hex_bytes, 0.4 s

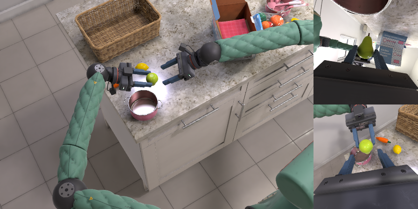R -27 1319 943, -86 51 -8, -9 1 100, 68. L -97 1341 939, 94 33 9, -10 1 100, 48. Camera 1500, -4 85 52, 100 5 0

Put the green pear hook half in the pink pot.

7FC8139977F68178056B6803804800800800800980
